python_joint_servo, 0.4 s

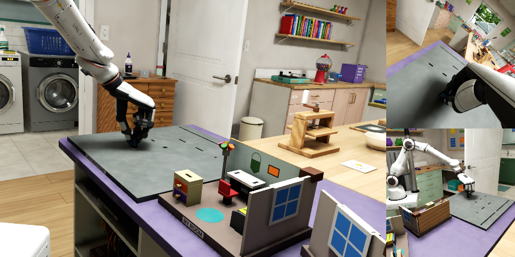R joints -81 26 96 -57 41 65, 250 662 52, 3 3 -100, 78 62 4, 1, tips 22 55 176, 34 77 178, 8 77 178, -14 57 90, -30 57 81. Torso joints 403. Base. Camera 425 -374 378, 2 97 -26, 100 1 10
arm.servo_j([-1.407, 0.458, 1.675, -1.003, 0.721, 1.137])
arm.gripper.move(0.001)
arm.move_thumb(0.022, 0.055, 0.176)
arm.move_index(0.034, 0.077, 0.178)
arm.move_middle(0.008, 0.077, 0.178)
arm.move_ring(-0.014, 0.057, 0.090)
arm.move_little(-0.030, 0.057, 0.081)
torso.move(0.403)
base.move(0.000, 0.000, 0.000)

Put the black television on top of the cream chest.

arm.servo_j([-1.394, 0.397, 1.686, -0.959, 0.752, 1.055])
arm.gripper.move(0.000)
arm.move_thumb(0.023, 0.072, 0.170)
arm.move_index(0.031, 0.067, 0.174)
arm.move_middle(0.008, 0.067, 0.174)
arm.move_ring(-0.014, 0.058, 0.083)
arm.move_little(-0.030, 0.058, 0.075)
